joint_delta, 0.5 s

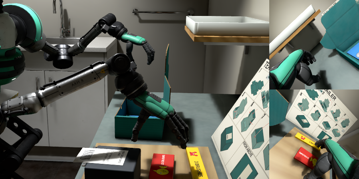R joints 52 50 -31 97 44 -77 30, 609 -314 890, 0 0 -100, 100 -9 0, 96, tips 15 -16 121, 21 109 123, 4 109 124, -13 110 120, -28 108 100. L joints 38 52 -11 122 48 -77 22, 549 250 983, 25 -4 -97, -95 20 -25, 46, tips 15 -16 124, 21 -77 125, 4 -78 125, -13 -78 121, -28 -80 109. Torso joints 206. Base. Camera 583 -1133 1245, -4 96 -26, 100 5 1

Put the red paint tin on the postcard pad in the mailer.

R507491496478494511490500t500500500i500500500m500500500r500500500l500501499 L501500500499500500500501t500500500i500500500m500500500r500499500l500499500
